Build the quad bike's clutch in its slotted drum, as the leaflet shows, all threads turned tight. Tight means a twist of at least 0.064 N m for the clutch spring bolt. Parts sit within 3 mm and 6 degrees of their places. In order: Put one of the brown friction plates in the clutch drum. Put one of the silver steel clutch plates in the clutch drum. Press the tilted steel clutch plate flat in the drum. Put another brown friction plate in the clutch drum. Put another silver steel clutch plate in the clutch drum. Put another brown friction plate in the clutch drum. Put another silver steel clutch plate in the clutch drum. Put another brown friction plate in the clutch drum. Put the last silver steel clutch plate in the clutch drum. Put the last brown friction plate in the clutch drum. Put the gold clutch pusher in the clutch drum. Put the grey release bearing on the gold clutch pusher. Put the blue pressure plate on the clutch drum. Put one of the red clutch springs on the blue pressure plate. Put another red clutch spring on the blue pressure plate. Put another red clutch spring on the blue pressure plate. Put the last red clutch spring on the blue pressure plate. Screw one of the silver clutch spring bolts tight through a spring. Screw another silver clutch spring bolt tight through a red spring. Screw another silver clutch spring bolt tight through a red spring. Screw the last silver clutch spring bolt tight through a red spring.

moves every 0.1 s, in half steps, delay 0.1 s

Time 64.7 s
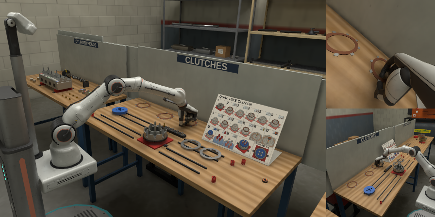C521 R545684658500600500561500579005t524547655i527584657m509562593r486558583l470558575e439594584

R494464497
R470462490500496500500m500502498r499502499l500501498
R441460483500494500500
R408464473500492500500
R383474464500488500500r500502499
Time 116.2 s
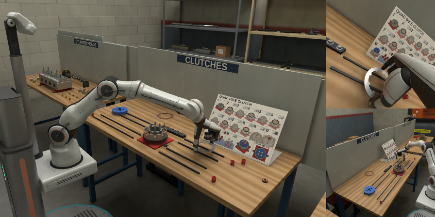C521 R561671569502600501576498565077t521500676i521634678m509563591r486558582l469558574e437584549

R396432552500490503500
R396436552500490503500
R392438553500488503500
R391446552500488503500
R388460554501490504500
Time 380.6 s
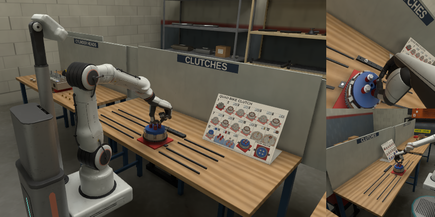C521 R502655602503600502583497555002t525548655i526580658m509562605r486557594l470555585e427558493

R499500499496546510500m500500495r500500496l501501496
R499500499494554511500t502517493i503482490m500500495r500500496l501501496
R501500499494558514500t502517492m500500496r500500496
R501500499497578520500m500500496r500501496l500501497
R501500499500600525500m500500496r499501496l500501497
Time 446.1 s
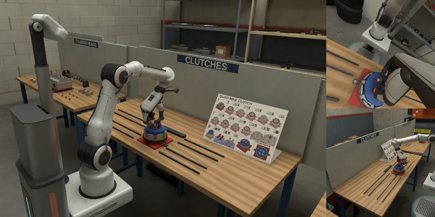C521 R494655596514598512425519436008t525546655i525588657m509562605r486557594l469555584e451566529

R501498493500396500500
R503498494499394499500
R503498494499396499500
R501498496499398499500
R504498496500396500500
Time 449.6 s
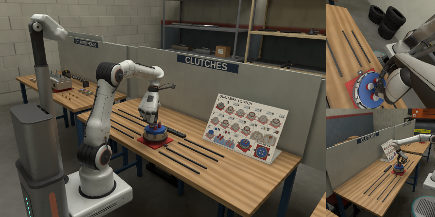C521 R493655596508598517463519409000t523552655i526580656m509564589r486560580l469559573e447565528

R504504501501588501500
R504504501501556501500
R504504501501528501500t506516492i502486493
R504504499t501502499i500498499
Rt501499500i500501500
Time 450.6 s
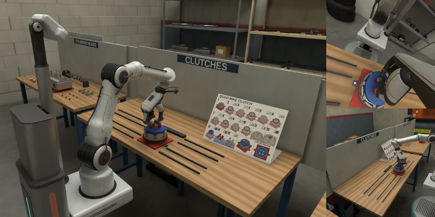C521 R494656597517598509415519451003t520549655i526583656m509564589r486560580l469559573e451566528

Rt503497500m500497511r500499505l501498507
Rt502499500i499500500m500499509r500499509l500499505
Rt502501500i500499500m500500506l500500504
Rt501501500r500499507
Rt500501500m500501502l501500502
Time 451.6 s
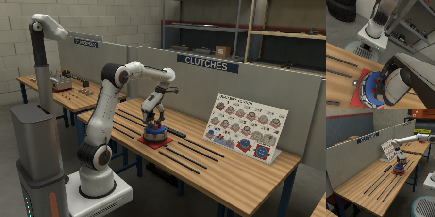C521 R494656596516598510416519449008t524546655i525588657m509562605r486557594l470555584e451566528

R499498496500438500500
R500500494500444500500t500504500i500495500
R500500497500460500500t500503500i501495500
R500498497499480499500i501495500
R499500499499496499500t500503500i501495500
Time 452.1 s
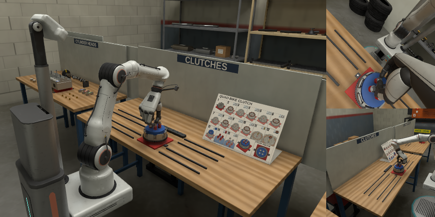C521 R494656596509598517450519416000t524551655i526582657m509562605r486557594l470555585e448566529

Rt500502498i500496497
R501502499500500500500t501513493i502486492m500500497r500500497l501500497
R500502500500510500500t503523487i505477485m500499495r500500496l501501496
R500500500500538500500t504526485i506474482r500500496
R499502501500560500500i506473482m500500495r500500496l501501496
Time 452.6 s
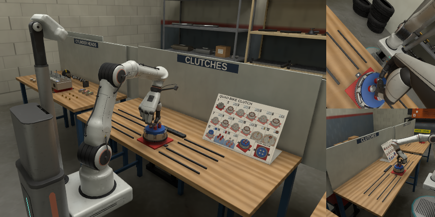C521 R494656596510598517451519415000t524552654i526581657m509562604r486557592l470556583e448566529

R500502503500566500500t506526485m500500495r500500496
R500502503500556500500r500500496l501501497
R501504501501538501500m500500496r499501496l500501497
R501504499501522501500t504516492i503484491m500500499r500500499l500500499
R501504499503510500500t500501499i500498499m500500502r500500502l500499501
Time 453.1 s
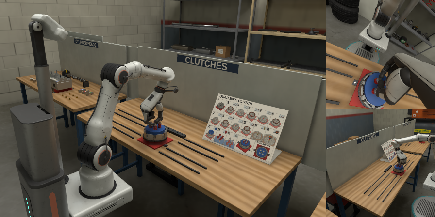C521 R494655596517598509416519449000t521552654i526581657m509561595r486557586l470557577e451566529

Rt501499500i500501500
Rt500498500i499502500l501500502
Rt501497500i500503500
Rt500496500i499503500
Rt501494500i499506500m500500503r500500502l500499502
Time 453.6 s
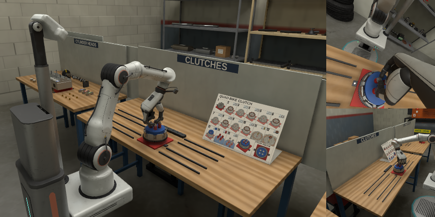C521 R494656597517598509414519453000t521550654i526583657m509561597r486557588l470557579e451566528

Rt502496501i499506501r500500503
Rt502498501i499506501m499501505l500499503
R500496497500480500500i500501500m499500503r499500503
R500494494500438500500t501501500i500499500m500500503r499500503l500500503
R499492493500406500500m500500503
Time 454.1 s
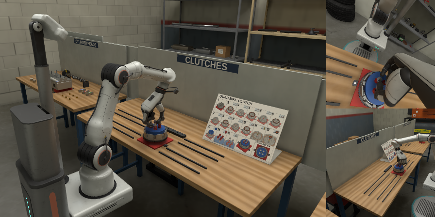C521 R494656596516598510417519448009t523545655i525590657m509561602r486557591l470556582e451566528

R499490493500392500500m500501503r500500502
R500488494500388500500
R501488493499386499500i500499499l501500501
R501490493496386499500
R503490494490384496500
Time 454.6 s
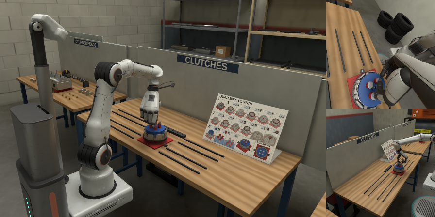C521 R494654596500598520497520402008t524546655i525589657m509562605r486557594l469556584e444563525

R503488497486386491500
R503488497486384489500
R501488499489386486500
R501488499493386484500
R500482497497400486500t500495500i499504500
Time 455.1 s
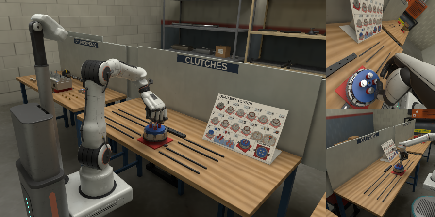C521 R494652595492600505582509443008t524546655i525588656m509562605r486557594l470556585e434559509

R499464496501442490500t500490500i499509500
R497444500503472494500t499485503i498514503
R496430504501466499500t495486510i498511508
R494428508500448500500t495490510
R493428507501438501500i499506507
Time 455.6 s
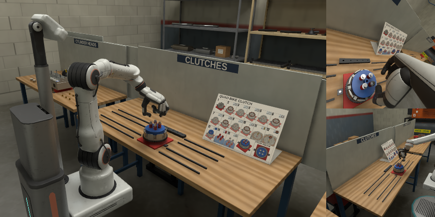C521 R494640595500600499600500509029t523532659i523602660m509562605r486557594l470556585e428558491

R491432508501436501500
R491436508503440500500i499503502
R494444508503446500500t500499500
R497456506503458503500t502499500
R497470503503472503500
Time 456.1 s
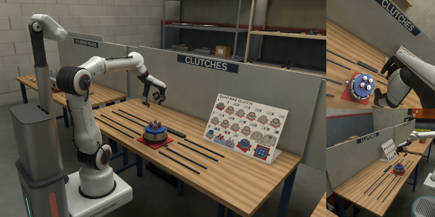C521 R492623597501600499579500561036t519527665i521607667m509562605r486557594l470556585e422560481

R499486501503488500500
R500496500
R501500499501500501500
hold
hold
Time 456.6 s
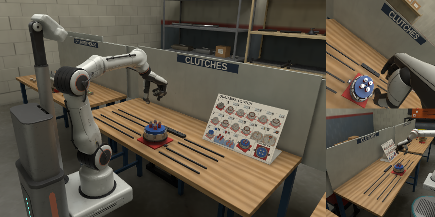C521 R491619598500600500571500571037t521526665i521607667m509562605r486557594l470556585e420560481

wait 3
R500502500
hold
hold
R500498497
hold
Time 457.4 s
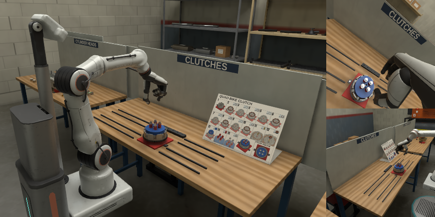C521 R491619598500600500571500571037t521526665i521607667m509562605r486557594l470556585e420560481

hold
hold
hold
hold
hold
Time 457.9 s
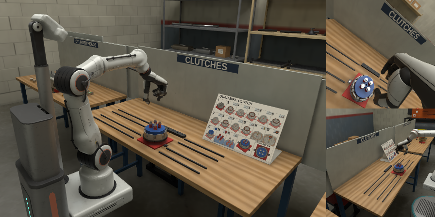C521 R491619598500600500571500571037t521526665i521607667m509562605r486557594l470556585e420560481

done
